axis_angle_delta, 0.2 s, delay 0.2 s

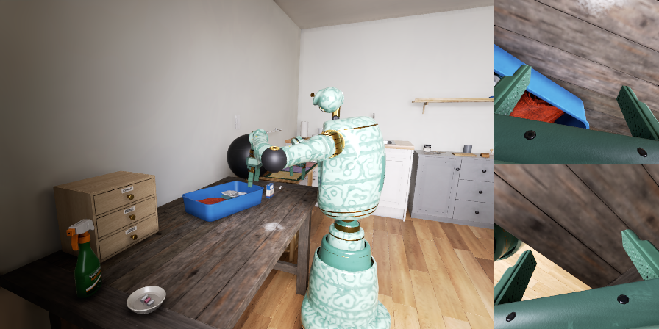R 327 -200 137, -1 0 -100, 82 -58 0, 100. L 409 285 208, 11 1 -99, -14 99 -1, 100. Base. Camera -97 1429 539, 42 -89 -19, -90 -43 0

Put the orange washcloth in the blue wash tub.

right position: 0.0 0.0 -0.1
left position: -4.8 1.5 -0.5; rotation: -0.05 0.33 0.94 6.1
base: 0.0 0.0 0.0
